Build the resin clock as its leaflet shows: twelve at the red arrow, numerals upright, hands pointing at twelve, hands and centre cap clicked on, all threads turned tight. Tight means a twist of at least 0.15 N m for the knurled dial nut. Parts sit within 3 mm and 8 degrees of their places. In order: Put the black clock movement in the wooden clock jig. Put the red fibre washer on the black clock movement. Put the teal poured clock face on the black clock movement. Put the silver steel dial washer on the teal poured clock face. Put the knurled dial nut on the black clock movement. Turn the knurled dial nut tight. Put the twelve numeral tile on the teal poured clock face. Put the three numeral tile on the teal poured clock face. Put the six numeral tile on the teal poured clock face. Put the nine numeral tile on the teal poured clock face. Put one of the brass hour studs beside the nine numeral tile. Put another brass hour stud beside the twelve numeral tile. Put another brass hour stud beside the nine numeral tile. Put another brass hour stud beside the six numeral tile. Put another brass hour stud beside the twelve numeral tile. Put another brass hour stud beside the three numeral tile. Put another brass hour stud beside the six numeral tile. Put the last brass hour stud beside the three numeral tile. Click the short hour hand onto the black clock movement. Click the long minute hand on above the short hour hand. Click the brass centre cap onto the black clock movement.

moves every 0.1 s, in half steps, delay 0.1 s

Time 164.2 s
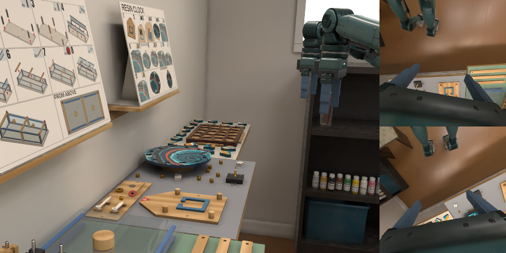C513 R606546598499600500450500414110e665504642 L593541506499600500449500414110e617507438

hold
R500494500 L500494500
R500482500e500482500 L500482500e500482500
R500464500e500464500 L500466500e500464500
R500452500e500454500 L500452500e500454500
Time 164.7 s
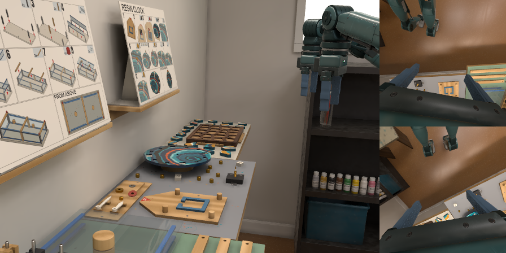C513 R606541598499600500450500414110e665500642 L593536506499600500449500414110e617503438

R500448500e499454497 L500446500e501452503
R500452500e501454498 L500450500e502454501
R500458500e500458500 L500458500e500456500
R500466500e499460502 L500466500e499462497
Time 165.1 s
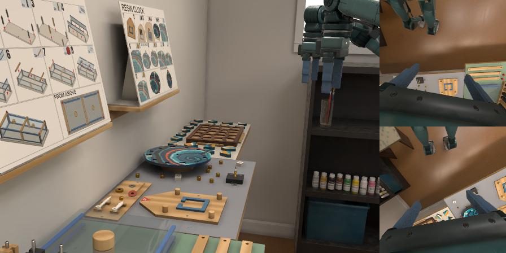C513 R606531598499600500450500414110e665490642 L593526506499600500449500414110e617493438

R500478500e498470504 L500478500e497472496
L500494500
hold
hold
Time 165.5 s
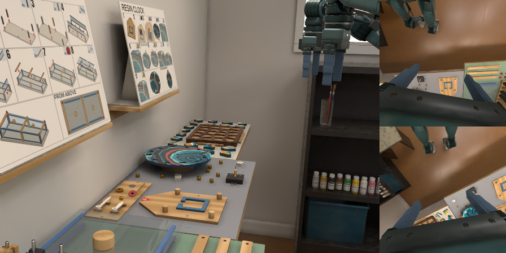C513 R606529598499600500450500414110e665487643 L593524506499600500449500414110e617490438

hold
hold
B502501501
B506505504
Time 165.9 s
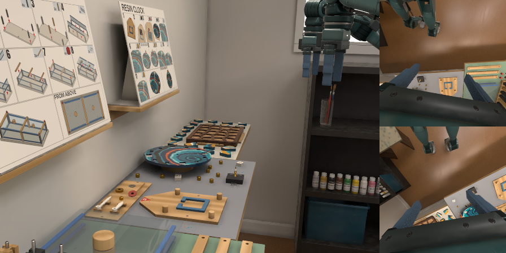C513 R606529598499600500450500414110e665487643 L593523506499600500449500414110e617490438

B513510507
B520516511
B527521516
B532525519
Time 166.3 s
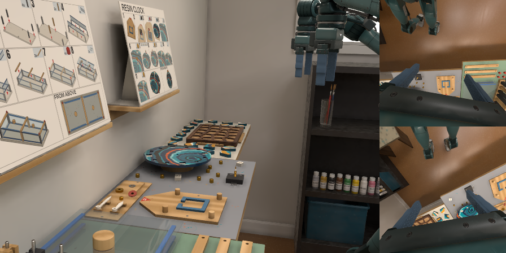C513 R597528594499600500452500412110e657486641 L586523502499600500451500413110e613489436

B537529522
B541533524
B544536526
B546538527
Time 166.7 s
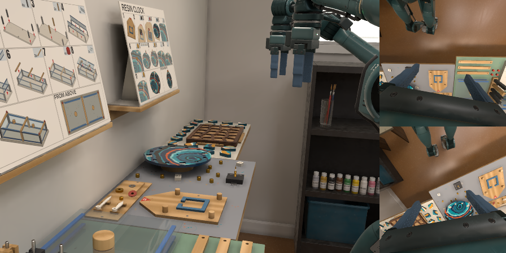C513 R569528583499600500459500409110e623486634 L565523490499600500458500409110e596490425

B548539529
B548539529
B547538528
B545536527
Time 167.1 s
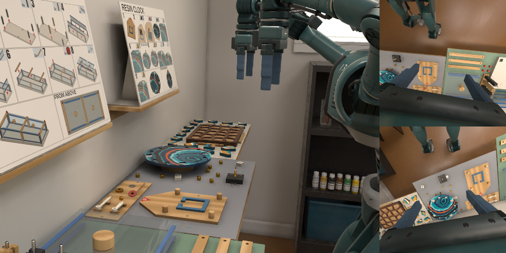C513 R543529570499600500466500406110e598486626 L546523477499600500465500406110e584490416

B543534526
B539531523
B534527520
B529523517
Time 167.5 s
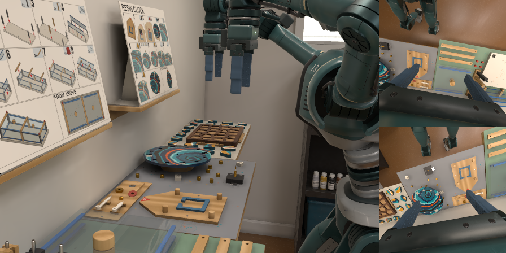C513 R516529554499600500473500404110e563486612 L527524462499600500473500404110e568490402

B524519514
B517513510
B510508506
hold
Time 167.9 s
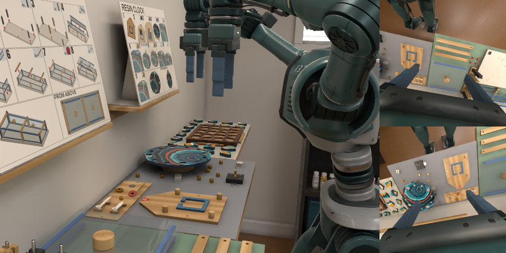C513 R506529547500600500476500403110e552486607 L520524455499600500476500403110e563490398

hold
hold
hold
hold
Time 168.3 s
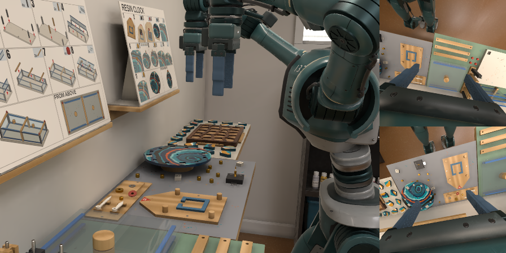C513 R507528547499600500476500403110e550486607 L520523455499600500476500403110e562489397

hold
hold
R504510504500500500464 L498506499500492500500
R512524508 L494512499501482498500
R522548518 L491522500499464497500
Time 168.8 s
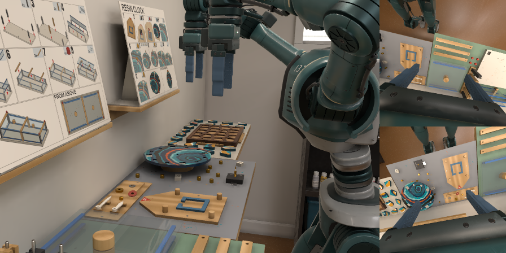C513 R507529547499600500476500403105e550487607 L520524455499600500478500402110e562490397

R533568528 L487534498499448497500
R543588535 L483544498500434496500
R550600538e521538557 L479548498500426496500
R552606539500498500500e524538554 L479548498500424496500
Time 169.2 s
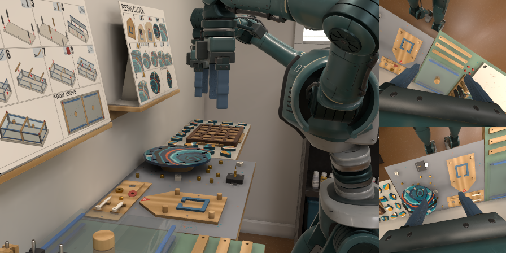C513 R513543552499600500476500403074e553492616 L517531455502600501514500401110e562489397

R554608540e523542552 L479550498502422496500
R552606539e522546546 L480550499503422495500
R552606539e523548545 L479550498504422496500
R552606539e524550541 L478550500504422497500
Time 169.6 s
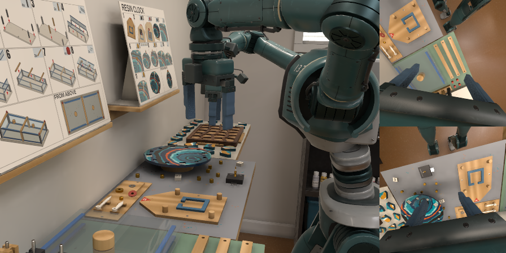C513 R524566560499600500477500403074e558501628 L512541454505600504565500424110e561488398

R554606540e524552537 L478550500503422499500
R554606540501498498500 L478550500503422499500
R552604539 L476550499504422500500
R544594533 L476550499506422501500
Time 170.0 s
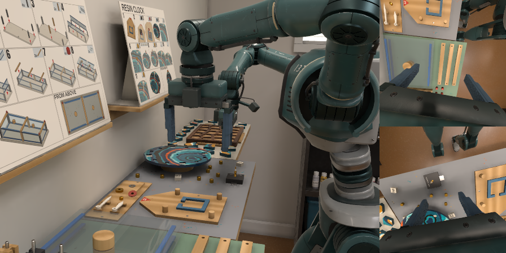C513 R535589569499600500478500402074e563513636 L507552455503600509596500472110e560486400

R534580526 L476548499506422501500e494486513
R519558516 L475548497504422500500e490480520
R507538508 L475550497504424502500e486476524
R500518500 L475550497504424504500
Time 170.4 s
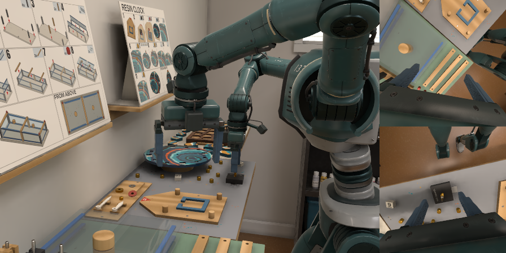C513 R543606574500600500478500402074e567523640 L502563454497599513596499529110e558483402

L475550497504422504500
R500500500 L475550497503420504500e466476537
L475548497503424504500e463496522
L479544497502430505500e464510509
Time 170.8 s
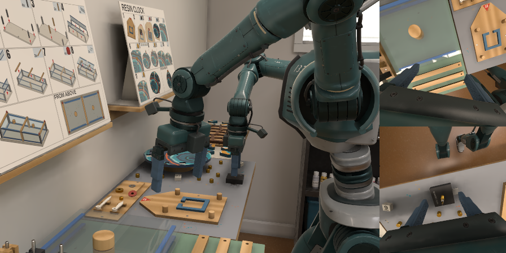C513 R543608574499600500478500402074e566524639 L496574454487598511564500576110e552478409

L482538496502440505500e467516504
L487530498501460503500e474510507
L494520499502478501500
L498512499
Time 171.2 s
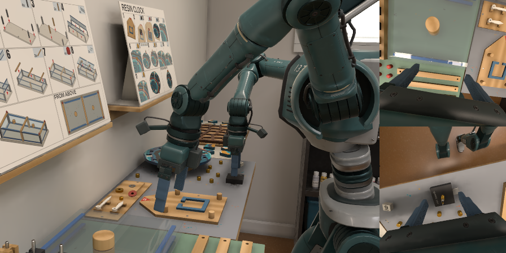C513 R543608574499600500478500402074e566524640 L492582453480598506527500596110e545481411

hold
L500500500
hold
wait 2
R500514500
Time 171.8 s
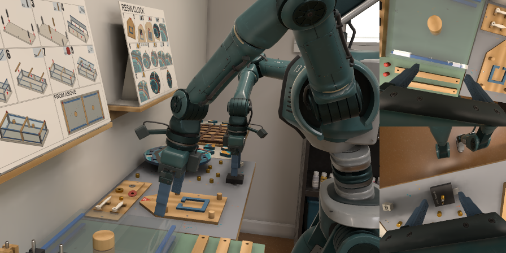C513 R543608574499600500478500402074e566524640 L492583453480598505524500597110e544481412

R500526500499498502500
R500532500
R500528500e493510496
R500516500
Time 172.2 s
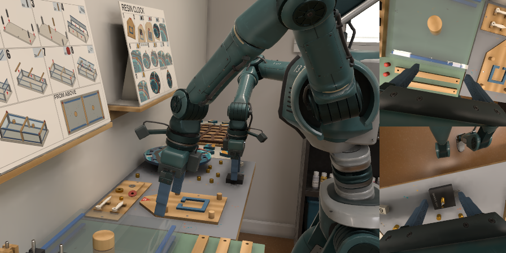C513 R543613575499600500479500402074e565527639 L492583453480598505524500597110e544481412

hold
hold
R500500500500500500468
hold
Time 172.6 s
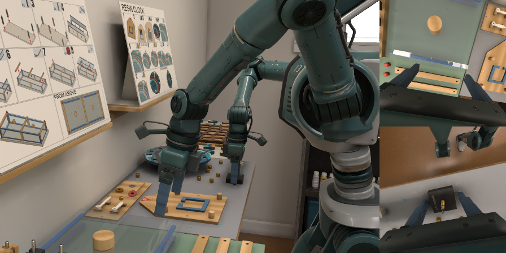C513 R543615574499600500479500402073e565527639 L492583453480598505524500597110e544481412

hold
hold
hold
hold
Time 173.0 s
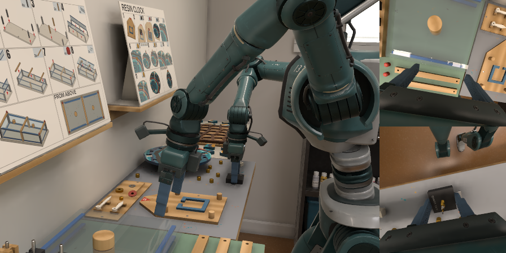C513 R543615574499600500479500402055e565527639 L492583453480598505524500597110e544481412

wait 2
R498486499500508500500
R497472496500516500500
R489460481500532500500
R477456462500548500500
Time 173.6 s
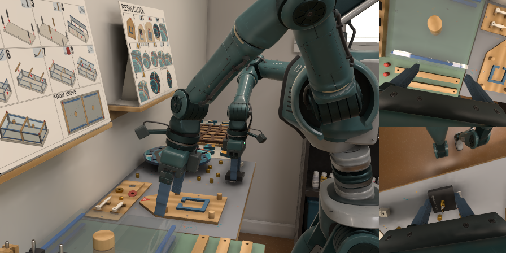C513 R542611574499600500471499404055e565526639 L492583453480598505524500597110e544481412

R459470435501562498500
R443488412500570500500e414504426
R436498399500574500500e410510411
R434500398499576502500
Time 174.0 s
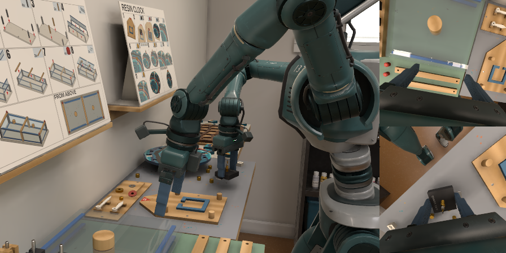C513 R533606559499600501431500428055e553525629 L492583453480598505524500597110e544481412

R435500397499578502500
R437500397499576502500
R435500397499576502500
R435500401499574502500
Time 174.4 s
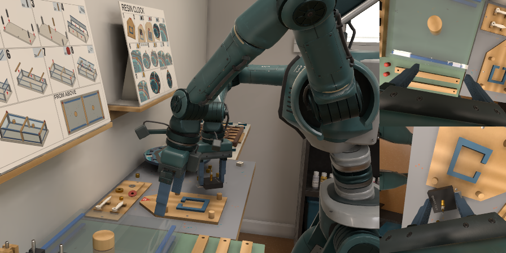C513 R517606534500600501402500483055e535530604 L492583453480598505524500597110e544481412

R443504412499568502500
R454508430499556502500
R472516457499534502500
R487520482
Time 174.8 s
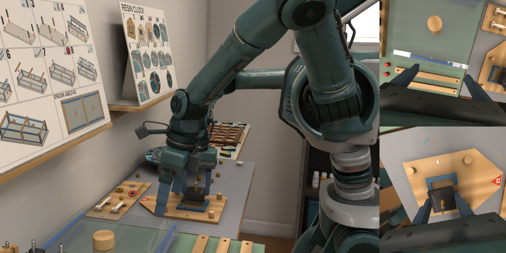C513 R508607520500600500402500521055e531533590 L492583453480598505524500597110e544481412

R495516497
L500500500
hold
hold
R502502501
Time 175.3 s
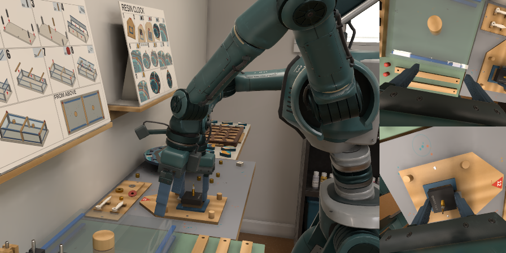C513 R507609518499600500403499523055e531535587 L492583453480598505524500597110e544481412

R502506501
R501510498
R501512498
R500512500
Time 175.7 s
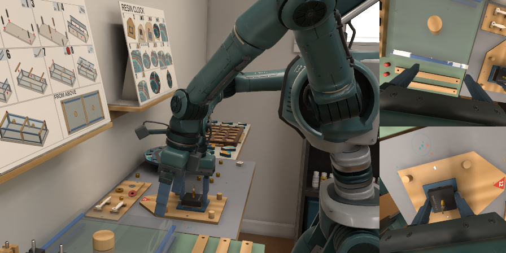C513 R507611518499600500403499523055e531536587 L492583453480598505524500597110e544481412

R500512500
R500510500
hold
hold
R500500500
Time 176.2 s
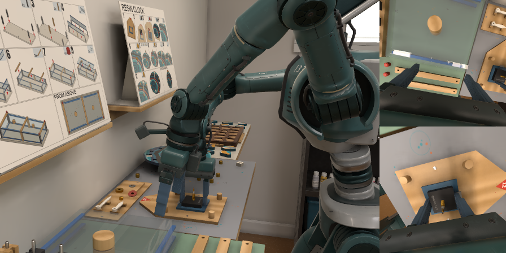C513 R507613518499600500403499523055e531537587 L492583453480598505524500597110e544481412

hold
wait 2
R500500500500500500512
hold
hold
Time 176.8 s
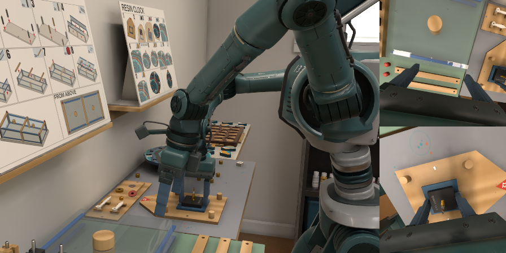C513 R507613518499600500403499523064e531537587 L492583453480598505524500597110e544481412

hold
R500498500
R500486500
R500466500499502502500
R500432500496506504500
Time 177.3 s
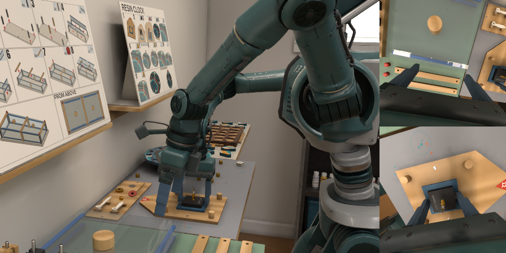C513 R507611518499600500403499523067e531535587 L492583453480598505524500597110e544481412

R492414503492510507500
R461436512485520513500
R427474522477530520469
R397510532471538526500
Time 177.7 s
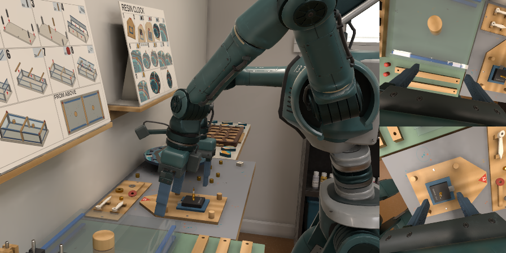C513 R504597519493600494405495531067e532529593 L492583453480598505524499597110e544481412

R384532536472540531500
R380540539478538531500
R380536539481532529500
R387530535488520519500
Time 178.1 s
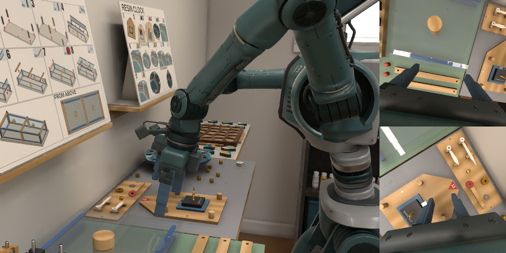C513 R478602528466592480422484560036e535537601 L492583453480598505524500597110e544481412

R403526530
R438526516
R471528508
R492520503
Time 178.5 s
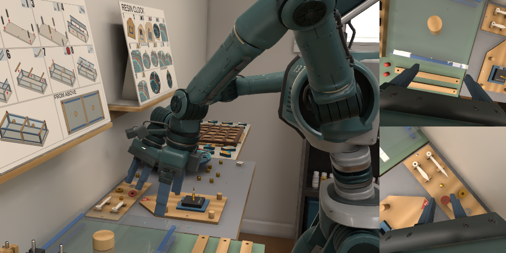C513 R461608533460589479426483565036e534542597 L492583453480598505524500597110e544481412

hold
hold
R501502498
R501506498504500502500
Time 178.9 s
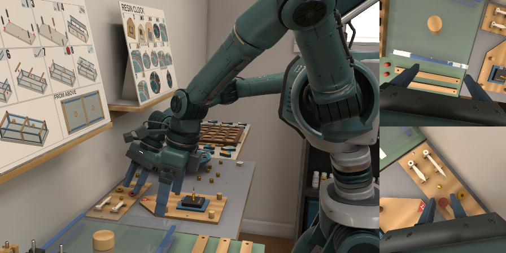C513 R460610533460589479426482565036e534543596 L492583453480598505524500597110e544481412

R500510500506500501500
R500514500
R500516500
hold
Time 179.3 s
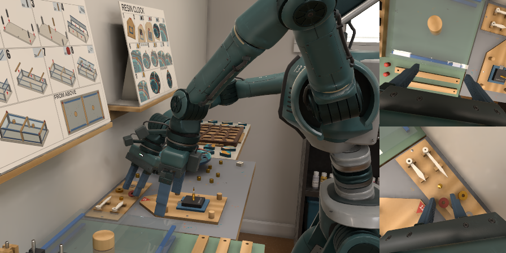C513 R460612533460590482426480565036e534544595 L492583453480598505524500597110e544481412

hold
R500502500500500500484
hold
hold
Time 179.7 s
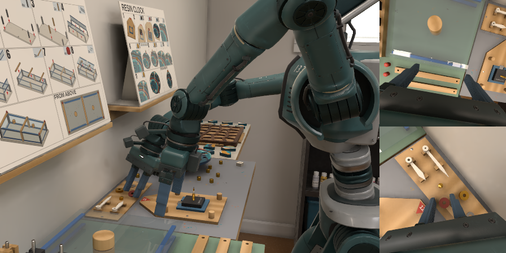C513 R461613533460590482426480565029e534544595 L492583453480598505524500597110e544481412

hold
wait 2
R503488499
R510474498
R534462490497506501500
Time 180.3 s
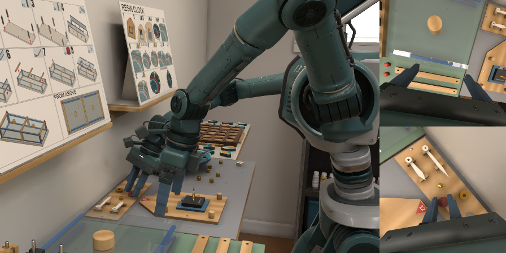C513 R461612533460590482426480565023e534543595 L492583453480598505524500597110e544481412

R562458479493514501500
R583460472489526504500
R594464468484538505500e508482529
R594474468480548508500e507502517
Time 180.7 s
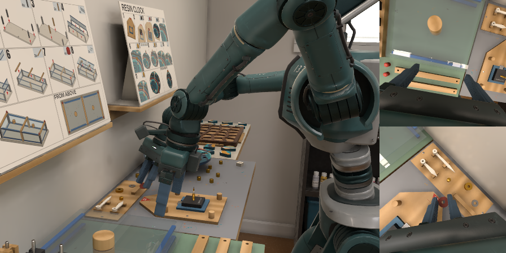C513 R475603528455587482437483575023e536538603 L492583453480598505524499597110e544481411

R589484468479556512500e504522502
R587488469479558516500
R583486472480558519500
R577486476481554520500
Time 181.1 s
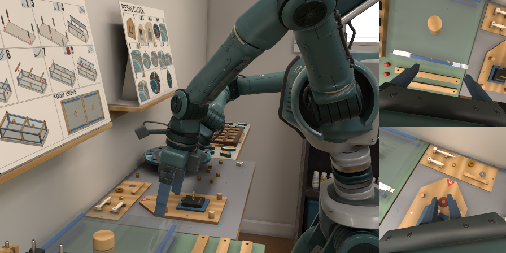C513 R491599523443581488467491594023e536542602 L492583453480598505524499597110e545481411

R563490480485546517500
R542498487492532512500e493520456
R524504492496518507500e493504470
Re496498485
